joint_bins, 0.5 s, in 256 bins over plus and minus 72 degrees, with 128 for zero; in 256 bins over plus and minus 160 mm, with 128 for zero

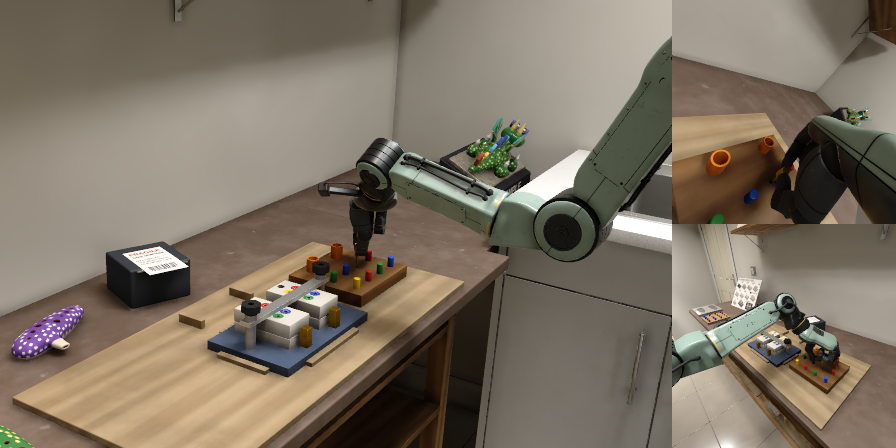R joints -17 19 82 -35 -77 57, 693 71 870, 7 -6 -100, 77 -64 9, 0, tips 22 41 128, 25 67 130, 8 52 78, -13 50 70. Torso joints 713. Base. Camera -459 1140 1477, 71 -62 -33, -64 -76 5

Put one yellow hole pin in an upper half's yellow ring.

115 127 145 131 116 115 1 128 128 128 128 128 128 128 129 127 128 130 126 128 128 128 128
